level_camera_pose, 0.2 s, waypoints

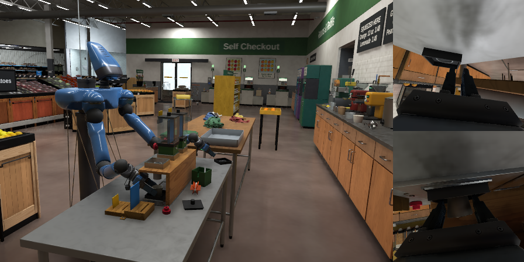R -199 590 1481, 83 55 -7, 9 0 100, 64. L 141 576 2202, 69 64 34, -44 0 90, 18. Base. Camera 634, 0 18 98, 100 -3 0
R450647620583555493509500600064 L535644801569564534456500590018 B500500500

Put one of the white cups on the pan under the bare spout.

L535644801569564533457500590018
